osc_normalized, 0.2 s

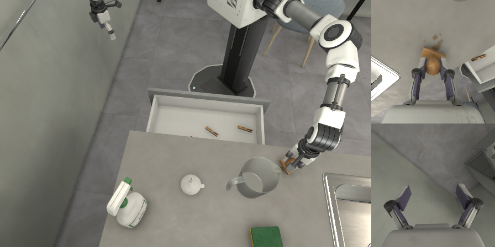R 679 -248 377, 0 0 -100, 0 100 0, 96. L 472 750 341, 2 0 -100, 3 -100 0, 28. Camera 959 728 1159, -30 -38 -88, -79 62 0

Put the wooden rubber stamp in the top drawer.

[0.000, 0.000, 0.000, 0.000, 0.000, 0.000, -1.00, -0.003, -0.004, 0.038, 0.000, 0.000, 0.000, 1.00]
